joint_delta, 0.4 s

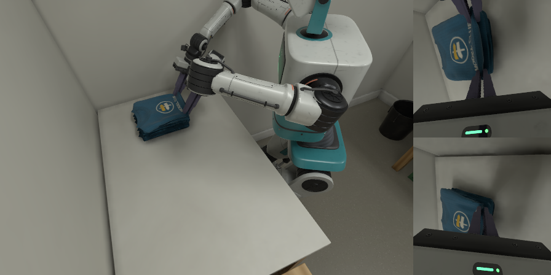R joints 109 34 -126 96 -92 35 120, 590 -110 87, 42 32 -85, -69 -49 -53, 8. L joints 102 0 -112 93 -107 84 39, 506 9 87, 47 25 -84, -69 -48 -53, 7. Torso joints 312. Base. Camera 225 717 747, 18 -64 -75, -98 -21 -6

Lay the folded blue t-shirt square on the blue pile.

R504508498510502504498522 L499500506504505500503523 B500500500
